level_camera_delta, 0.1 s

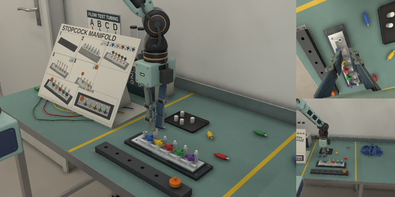R 18 439 845, 0 100 -1, 73 0 68, 22. Base. Camera 520, 0 40 92, 100 1 0

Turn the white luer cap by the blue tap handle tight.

R500500500500447501500
